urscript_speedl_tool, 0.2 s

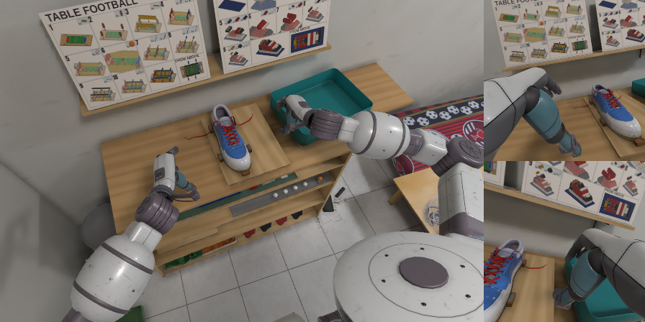R 149 868 753, -34 91 25, -8 -30 95, 46, tips 21 12 151, 21 103 153, 9 55 93. L -189 837 515, 24 82 52, 44 38 -82, 84, tips 21 13 151, 21 -127 153, 8 -54 93. Base. Camera 1826, 0 84 54, 100 0 0

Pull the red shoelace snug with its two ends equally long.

speedl(in_tool([-0.025, -0.117, -0.148, -0.02, 0.27, -0.35]), a=5) # right
rq_move(122) # right
set_thumb([0.004, -0.045, 0.003]) # right
set_index([-0.001, 0.044, 0.001]) # right
set_middle([0.000, 0.000, 0.000]) # right
speedl(in_tool([0.000, 0.000, 0.000, 0.00, 0.00, 0.00]), a=5) # left
rq_move(76) # left
set_thumb([0.000, 0.000, 0.000]) # left
set_index([0.000, 0.000, 0.000]) # left
set_middle([0.000, 0.000, 0.000]) # left
set_base([0.000, 0.000, 0.00])
